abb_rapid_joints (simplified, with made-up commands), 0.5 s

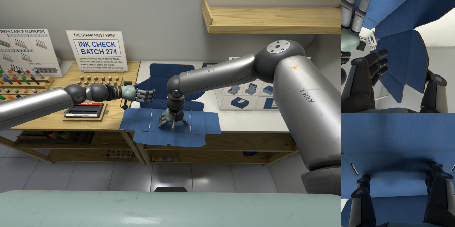R joints 93 8 -120 92 -58 -6 84, 514 -10 19, 14 2 -99, 0 100 2, 126, tips 0 -76 145, 23 74 147, 0 72 148, -23 73 147. L joints 67 61 -90 104 -12 9 -14, 612 118 167, 46 -78 -42, 82 55 -13, 55, tips 0 42 145, 23 -30 147, 0 -30 147, -23 -30 147. Torso joints 753. Base. Head 1 55. Camera 124 3 669, 57 1 -82, 1 -100 0
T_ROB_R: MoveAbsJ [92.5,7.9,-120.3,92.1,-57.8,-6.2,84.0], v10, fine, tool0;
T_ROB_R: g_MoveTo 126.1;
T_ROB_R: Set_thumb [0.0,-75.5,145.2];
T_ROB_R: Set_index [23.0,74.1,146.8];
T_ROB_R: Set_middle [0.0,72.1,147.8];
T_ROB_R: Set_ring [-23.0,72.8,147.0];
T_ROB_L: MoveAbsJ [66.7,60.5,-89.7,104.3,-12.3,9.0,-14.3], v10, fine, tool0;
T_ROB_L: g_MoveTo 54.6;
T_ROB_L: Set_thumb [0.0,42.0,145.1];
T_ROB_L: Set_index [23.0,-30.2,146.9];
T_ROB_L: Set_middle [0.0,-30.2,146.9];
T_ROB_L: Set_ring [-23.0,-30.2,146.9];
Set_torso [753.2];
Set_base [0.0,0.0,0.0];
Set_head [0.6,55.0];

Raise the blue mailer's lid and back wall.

T_ROB_R: MoveAbsJ [91.3,9.6,-123.5,103.2,-53.5,-29.3,90.6], v100, fine, tool0;
T_ROB_R: g_MoveTo 116.7;
T_ROB_R: Set_thumb [0.0,-68.1,147.4];
T_ROB_R: Set_index [23.0,70.6,147.5];
T_ROB_R: Set_middle [0.0,74.3,146.6];
T_ROB_R: Set_ring [-23.0,73.4,147.4];
T_ROB_L: MoveAbsJ [58.1,69.7,-93.4,117.2,3.3,3.2,-43.4], v200, fine, tool0;
T_ROB_L: g_MoveTo 2.9;
T_ROB_L: Set_thumb [0.0,4.1,133.5];
T_ROB_L: Set_index [23.0,-14.9,141.9];
T_ROB_L: Set_middle [0.0,-14.9,141.9];
T_ROB_L: Set_ring [-23.0,-14.9,141.9];
Set_torso [752.3];
Set_base [0.0,0.1,0.0];
